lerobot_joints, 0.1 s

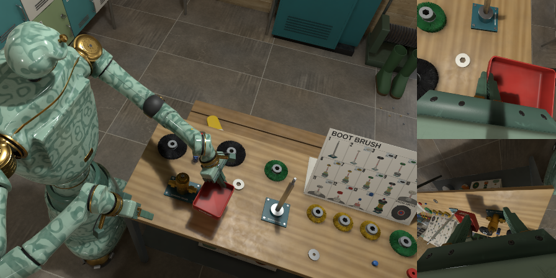R joints 85 61 -81 132 87 -80 3, 460 -179 978, 42 29 -86, -90 1 -44, 72. L joints 60 2 -37 65 47 -95 -125, 676 69 888, 49 -9 -87, -13 -99 3, 2. Torso joints 306. Base. Camera 741 -520 1994, -13 56 -82, 95 31 6
{"right_j1.pos": 84.9, "right_j2.pos": 60.7, "right_j3.pos": -80.7, "right_j4.pos": 131.6, "right_j5.pos": 87.3, "right_j6.pos": -80.4, "right_j7.pos": 3.1, "right_grip.pos": 66, "left_j1.pos": 59.7, "left_j2.pos": 1.8, "left_j3.pos": -37.0, "left_j4.pos": 65.4, "left_j5.pos": 47.5, "left_j6.pos": -95.2, "left_j7.pos": -125.3, "left_grip.pos": 2, "t1.pos": 306.2, "forward.pos": 0.0, "left.pos": 0.0, "turn_left.pos": 0.0}

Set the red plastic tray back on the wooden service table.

{"right_j1.pos": 83.7, "right_j2.pos": 59.6, "right_j3.pos": -82.5, "right_j4.pos": 134.0, "right_j5.pos": 80.9, "right_j6.pos": -86.6, "right_j7.pos": 29.8, "right_grip.pos": 65, "left_j1.pos": 59.6, "left_j2.pos": 0.6, "left_j3.pos": -40.5, "left_j4.pos": 57.4, "left_j5.pos": 42.6, "left_j6.pos": -85.2, "left_j7.pos": -128.6, "left_grip.pos": 0, "t1.pos": 306.2, "forward.pos": 0.1, "left.pos": -0.1, "turn_left.pos": 0.0}
